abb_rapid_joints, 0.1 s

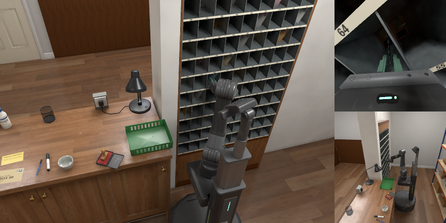R joints 38 15 104 122 46 -105, 562 -172 252, 100 0 0, 0 -89 -46, 16. Torso joints 421. Camera -921 558 1385, 72 -20 -66, -26 -96 0
MoveAbsJ [37.6,14.9,104.1,121.9,46.1,-104.5], vmax, fine, tool0;
g_MoveTo 16.3;
Set_torso [421.2];

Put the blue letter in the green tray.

g_MoveTo 0.3;
